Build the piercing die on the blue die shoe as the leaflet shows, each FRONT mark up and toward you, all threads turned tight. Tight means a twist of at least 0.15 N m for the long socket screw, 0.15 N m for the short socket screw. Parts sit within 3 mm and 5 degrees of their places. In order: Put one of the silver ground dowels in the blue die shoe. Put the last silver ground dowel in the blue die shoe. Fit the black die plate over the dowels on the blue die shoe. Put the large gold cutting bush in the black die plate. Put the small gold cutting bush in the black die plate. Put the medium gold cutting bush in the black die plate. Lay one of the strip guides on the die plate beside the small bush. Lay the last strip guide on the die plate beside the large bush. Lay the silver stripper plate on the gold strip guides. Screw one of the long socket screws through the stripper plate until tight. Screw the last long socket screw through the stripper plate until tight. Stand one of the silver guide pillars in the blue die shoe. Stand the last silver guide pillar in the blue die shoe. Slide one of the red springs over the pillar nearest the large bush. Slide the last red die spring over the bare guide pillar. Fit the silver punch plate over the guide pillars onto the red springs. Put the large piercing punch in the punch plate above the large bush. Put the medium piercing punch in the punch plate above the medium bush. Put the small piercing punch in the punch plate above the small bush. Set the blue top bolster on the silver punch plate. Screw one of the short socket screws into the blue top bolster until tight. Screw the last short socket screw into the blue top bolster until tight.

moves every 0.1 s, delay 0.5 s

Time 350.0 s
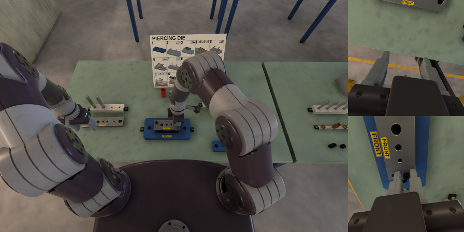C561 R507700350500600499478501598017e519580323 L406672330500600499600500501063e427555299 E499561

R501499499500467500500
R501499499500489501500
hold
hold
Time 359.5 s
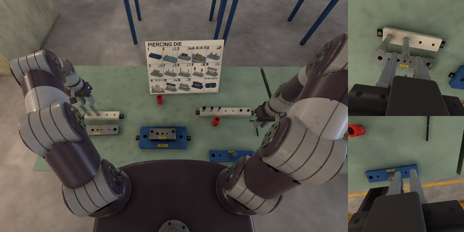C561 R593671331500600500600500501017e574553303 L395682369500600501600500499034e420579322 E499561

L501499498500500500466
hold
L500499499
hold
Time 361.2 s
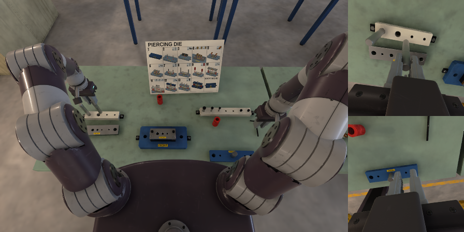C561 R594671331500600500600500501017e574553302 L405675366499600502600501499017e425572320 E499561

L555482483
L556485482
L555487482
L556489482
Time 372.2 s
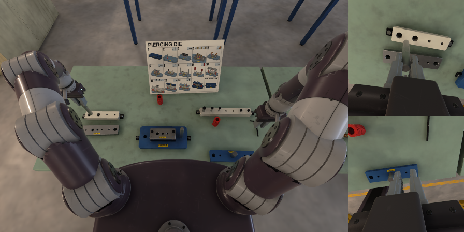C561 R594671331500600500600500501017e574553302 L391679366499600502600501499017e418576320 E499561

L556501475
Re500500501 L557502476e531494490
L556503477
L554506477
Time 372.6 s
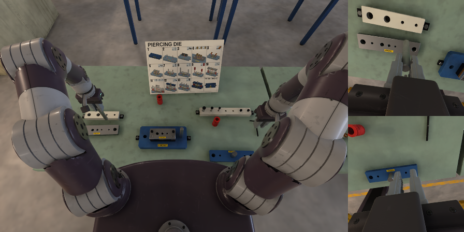C561 R593671331500600500600500501017e574553303 L418676355499600501600501499017e435563314 E499561

L551509478
L537512483
L522513490
L509509494
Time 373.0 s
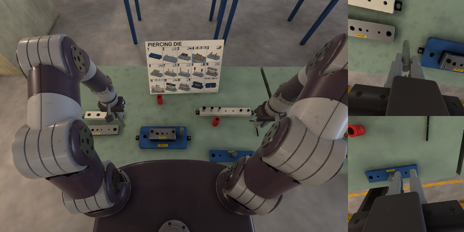C561 R593671331500600500600500501017e574553303 L443677345499600501600501499017e449559310 E499561

L502502498
hold
hold
L499502500
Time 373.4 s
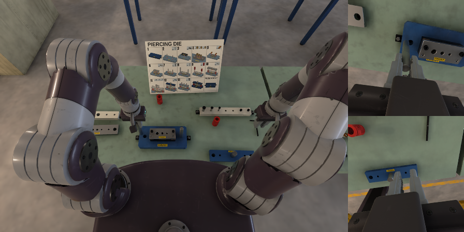C561 R593671331500600500600500501017e574553303 L462682337499600501600501499017e459561310 E499561

L498505501
L498505501
L499503500
L499501499500500500500
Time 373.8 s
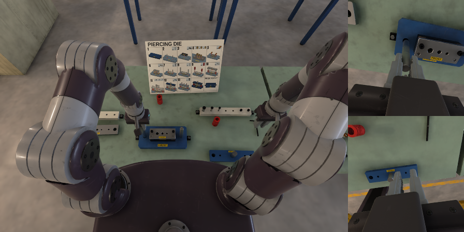C561 R593671331500600500600500501017e574553303 L464684336500600500600500499017e460562310 E499561

hold
L500499499
hold
L500500499
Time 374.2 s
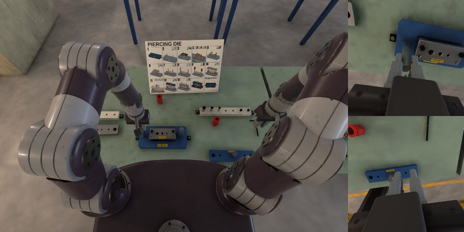C561 R593671331500600500600500501017e574553303 L463686337500600500600500499017e460563312 E499561

L499505499
L499510499
L500510499
L500507499
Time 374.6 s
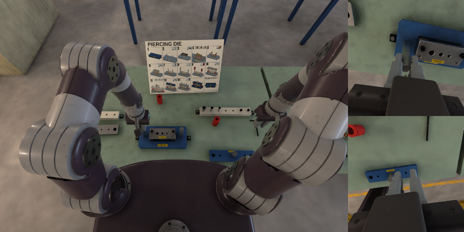C561 R593671331500600500600500501017e574553303 L463687337500600500600500499017e460564312 E499561

hold
hold
L499500499500500500510
L499500499500500500508
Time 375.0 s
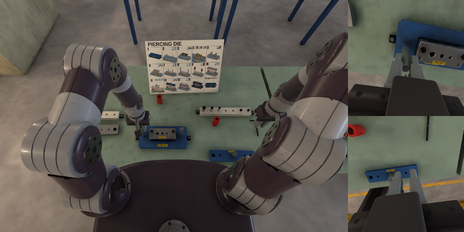C561 R593671331500600500600500501017e574553303 L463689337500600500600500499017e460566314 E499561

hold
hold
hold
hold
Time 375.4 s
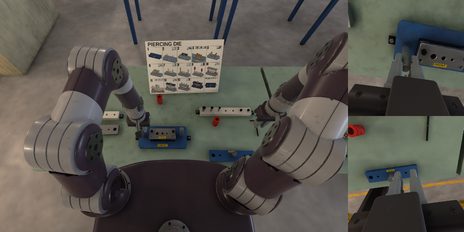C561 R593671331500600500600500501017e574553303 L463691337500600500600500499017e460568315 E499561

hold
hold
hold
hold
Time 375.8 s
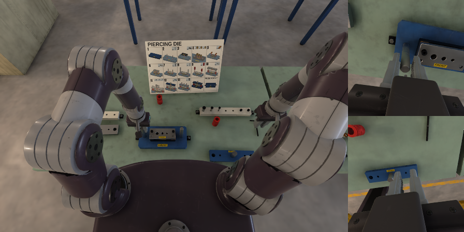C561 R593671331500600500600500501017e574553303 L463691336500600500600500499025e460568315 E499561

L499490499
L499481499
L500477501
L501478506500499500522
L506482522500496500500
L511488538499494500500
L514494547499494500500
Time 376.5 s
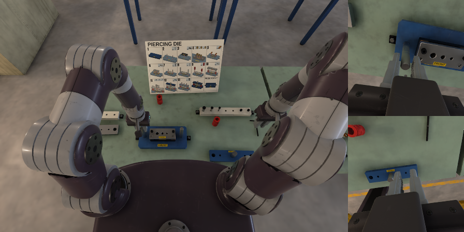C561 R593671331500600500600500501017e574553303 L463688336500600500600500499025e460566314 E499561

L515500552500494500500
L515505552501494500500
L515509550501494500500
L515512549501494499500
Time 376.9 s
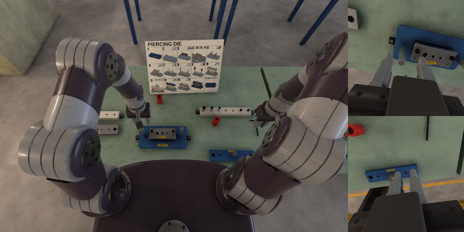C561 R593671331500600500600500501017e574553303 L465680344500600500600500503047e460561312 E499561

L514516548502494499500
L513522545502494500500
L512525539501494500500
L508525527501496500500
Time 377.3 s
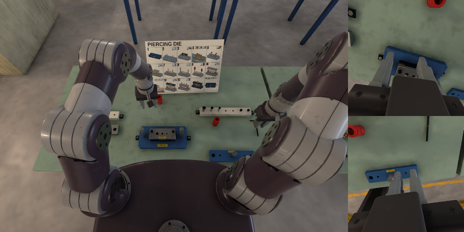C561 R593671331500600500600500501017e574553303 L473681366499600499599501513047e463568321 E499561

L503522513502498499500
L501513504
L499503500
L499500499501500500500
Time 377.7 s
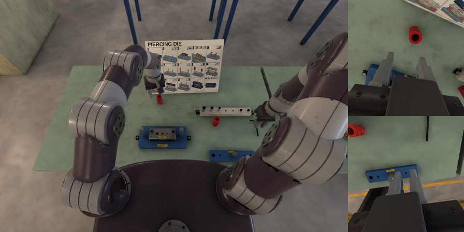C561 R593671331500600500600500501017e574553302 L480690389500600498597501523047e468592335 E499561

L499500499
L499502499
L499509499501500500500
L499517499
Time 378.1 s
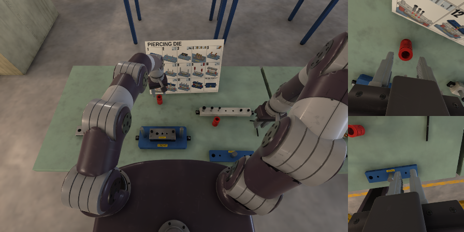C561 R593671331500600500600500501017e574553302 L481696393500600499597500525047e468600337 E499561

L499520499
L499518499
L499510499
L499503499
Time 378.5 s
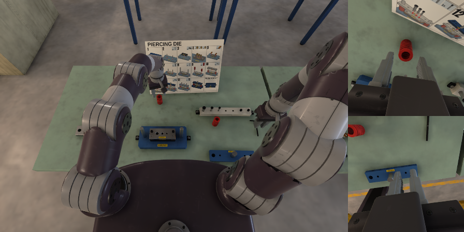C561 R593671331500600500600500501017e574553302 L481698393500600500597500525047e468601337 E499561

hold
L499499499501500499460
L499499499501500499460
L499499499500500500469
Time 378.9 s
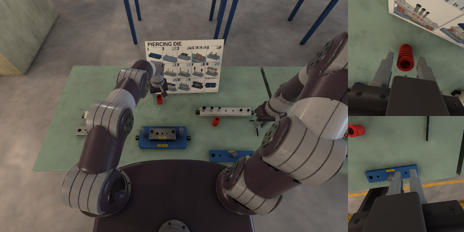C561 R593671331500600500600500501017e574553302 L481706393500600500597500525047e469607338 E499561

hold
hold
hold
L499484498
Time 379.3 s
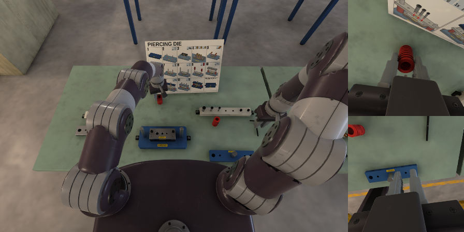C561 R593671331500600500600500501017e574553302 L481706393501600501597499525031e468608338 E499561

L498469495
L496456486
L493448476
L489451465
L486457456
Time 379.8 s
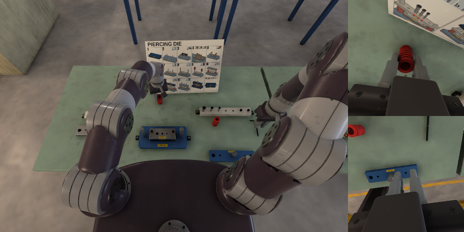C561 R593671331500600500600500501017e574553302 L481706393501600501597499525031e468608338 E499561

L484465450
L483472447
L482479444
L482484442
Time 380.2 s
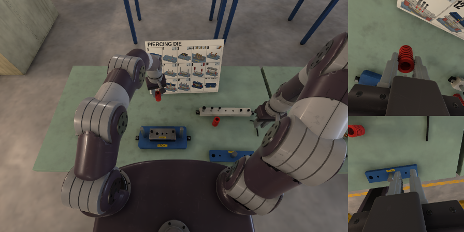C561 R593671331500600500600500501017e574553302 L479689387501600502597499525031e467588333 E499561

L482490442498500501500
L483496444
L488505459498500500500
L492512474
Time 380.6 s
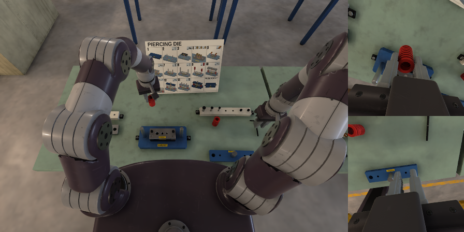C561 R593671331500600500600500501017e574553303 L473674367501600502597499525031e463565319 E499561

L496509488
L498502496
hold
hold
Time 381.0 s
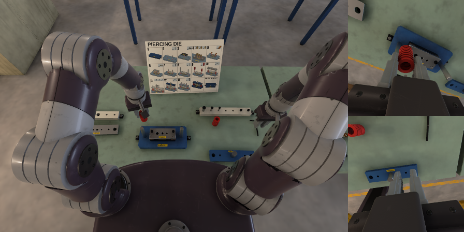C561 R593671331500600500600500501017e574553303 L466670343500600502597500525031e459554305 E499561

hold
hold
L499502500
L499505500
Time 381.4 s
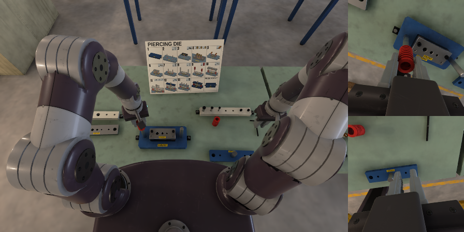C561 R593671331500600500600500501017e574553303 L463673336500600500597500525031e459554304 E499561

L499505499
L499504499501500500500
hold
hold
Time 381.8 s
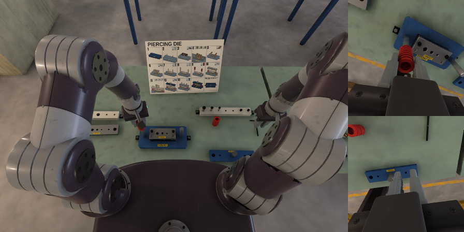C561 R593671331500600500600500501017e574553303 L463673336500600500597500525031e459554304 E499561

hold
hold
L499511499
L500524499
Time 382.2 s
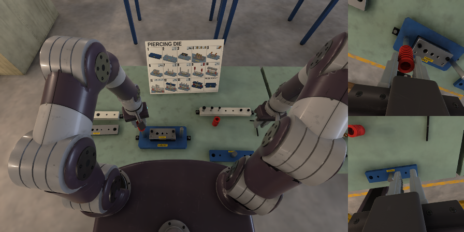C561 R593671331500600500600500501017e574553303 L463676336500600500597500525031e459556305 E499561

L500530499
L499531499
L499531499
L500530499
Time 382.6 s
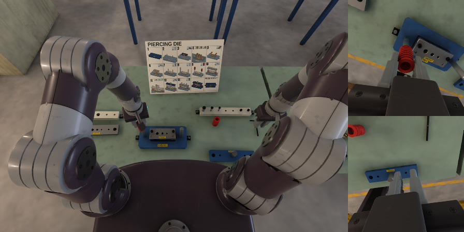C561 R593671331500600500600500501017e574553303 L463676337500600501597500525031e459556306 E499561

L500524499
L500516499
L500508499
hold
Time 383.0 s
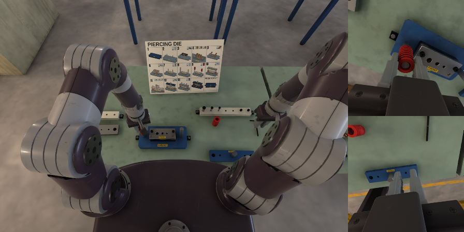C561 R593671331500600500600500501017e574553303 L463690336500600500597500525031e460566313 E499561

hold
hold
L499500499500500499510
L499500499500500499508
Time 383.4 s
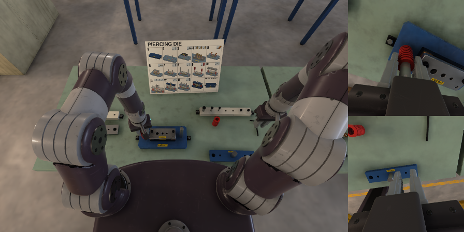C561 R593671331500600500600500501017e574553303 L463700336500600500597500525031e461575319 E499561

hold
hold
hold
hold
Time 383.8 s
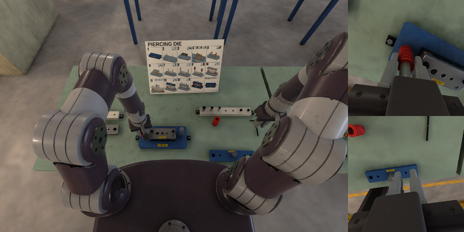C561 R593671331500600500600500501017e574553303 L463700337500600500597500525031e461575319 E499561

R486501509500500500531 L500490499
R471504519 L500480499
R460508526500501500500 L499477499
R454513530 L498477499
R453519531 L499476499
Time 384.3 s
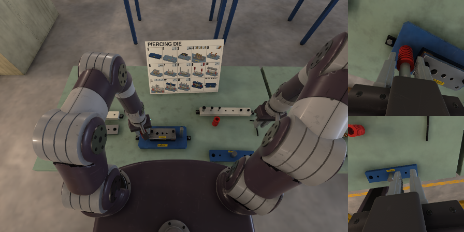C561 R593671331500600500600500501017e574553303 L463700337500600500597499525039e460575319 E499561

R455525529 L499475499
R461533525501501501500 L494471499500501500500
R469538519 L485467498500502500500
R481535511 L470467496499504500500
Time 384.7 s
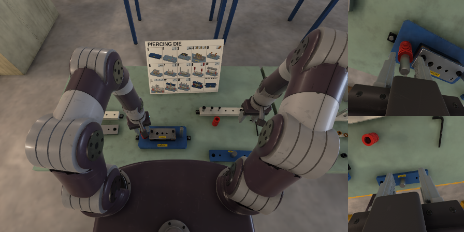C561 R580674341500600500600500500048e568555309 L463692336500600501597499525039e460569316 E499561

R491527504 L456471493499506501500
R496514500 L448478492499506501500
L445485491499506501500
L442491492499507501500
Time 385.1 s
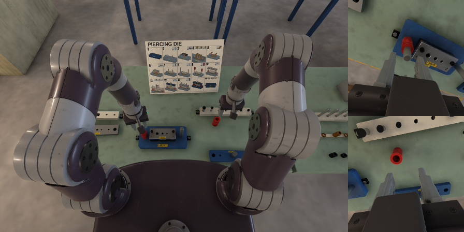C561 R562689354501600499600499499048e556569324 L460678336501600501597499524039e457557307 E499561

L442495492499507501500
R500500500 L443500492500506501500
L446504493500506501500
L456508494499505502500
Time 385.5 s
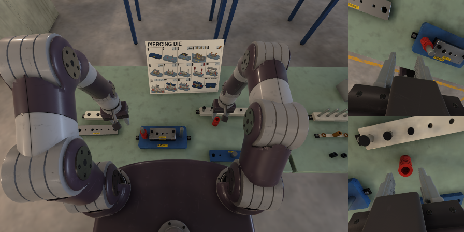C561 R559697355500600499600500499048e555575328 L442669334501600501599499516039e448551300 E499561

L470511495500504502500
L485508496
L496502498
hold
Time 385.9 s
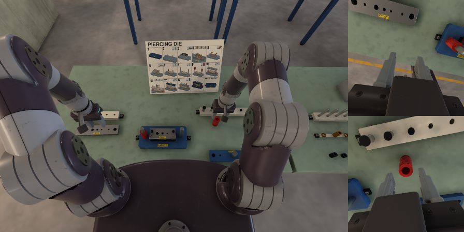C561 R559697355500600500600500499048e555576328 L417668331502600501600498506039e435551298 E499561

hold
hold
hold
hold
